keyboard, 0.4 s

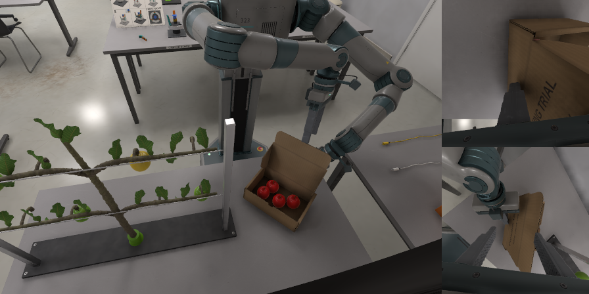R 320 586 581, -6 95 -32, -59 -29 -76, 80. L 307 813 552, -60 80 -8, -40 -39 -83, 0. Camera 887, 1 75 66, 100 -1 0

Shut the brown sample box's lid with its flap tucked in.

R> a14 r2 s19 i5 l3 x1 L> w1
